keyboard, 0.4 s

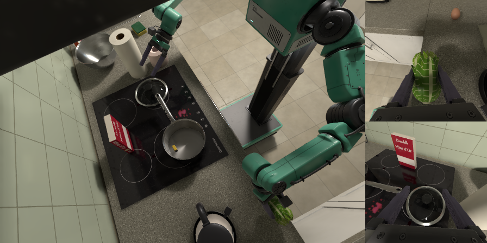R -251 626 561, -61 58 -54, -66 0 75, 80. L 229 733 -25, 39 77 -51, -80 0 -61, 49. Camera 1733, -13 90 41, 99 14 0

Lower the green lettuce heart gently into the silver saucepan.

L> a14 r8 w12 i1 e2 x1
